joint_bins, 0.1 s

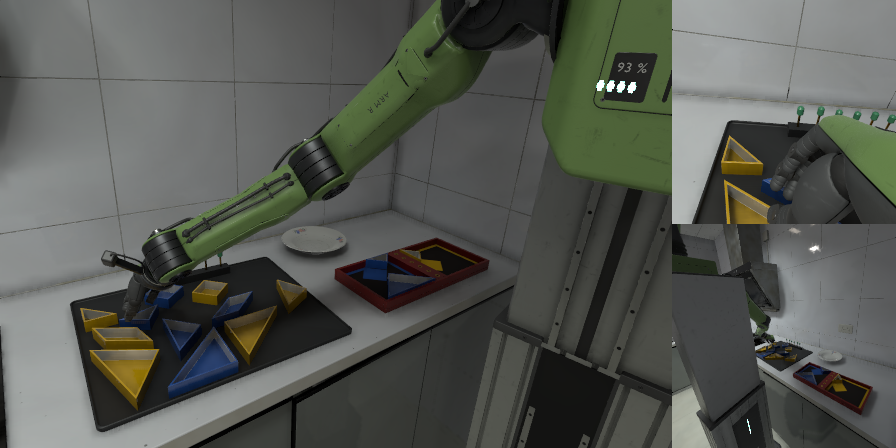R joints -4 46 56 -58 132, 304 -692 79, 32 -27 -91, -55 -84 6, 12, tips 15 33 124, 23 61 126, 6 60 126, -10 40 66. Torso joints 880. Base. Camera 577 45 550, -71 -60 -36, -66 75 6

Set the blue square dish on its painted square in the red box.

124 129 131 128 132 32 128 128 128 128 128 128 128 128 128 128 128 128 128 143 128 119
